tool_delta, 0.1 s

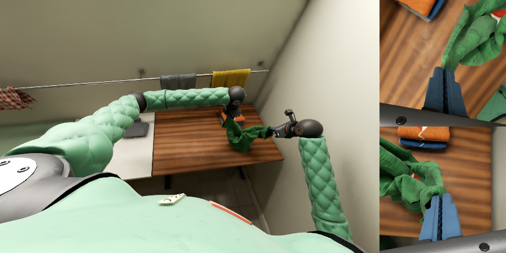R 482 608 422, -6 82 57, 91 -19 37, 2. L 243 608 520, 12 97 20, 42 14 -90, 2. Base. Camera 896, 0 81 59, 100 0 0

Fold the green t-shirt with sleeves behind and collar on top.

R520500486501498495501 L487491474502500503498 B500500500
